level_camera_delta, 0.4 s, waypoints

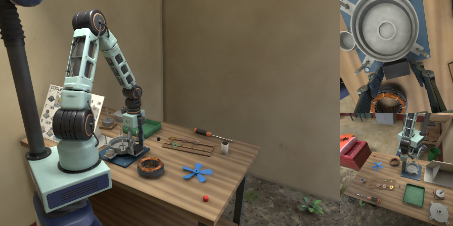R -164 676 1173, 1 100 -1, 51 0 86, 69. Base. Camera 742, 0 39 92, 100 0 0

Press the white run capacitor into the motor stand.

R500493500500500500499 B500500500
